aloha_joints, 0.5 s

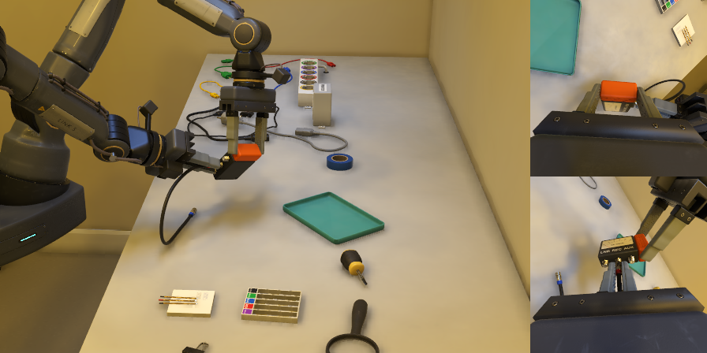R joints -43 65 18 92 1 -20 100, 365 375 136, 28 86 -43, 73 9 67, 10. L joints 84 21 60 95 -17 63 -28, 402 437 165, 21 -28 -94, -11 -96 26, 59. Torso joints 481. Camera 1526 -701 809, -63 67 -40, 73 69 0
[1.470, 0.367, 1.047, 1.653, -0.304, 1.092, -0.497, 0.54, -0.754, 1.136, 0.317, 1.606, 0.020, -0.347, 1.737, 0.09, 0.481]

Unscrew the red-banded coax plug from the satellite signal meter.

[1.473, 0.364, 1.048, 1.655, -0.301, 1.087, -0.498, 0.45, -1.023, 1.196, -0.066, 1.685, -0.223, -0.824, 1.229, 0.00, 0.481]
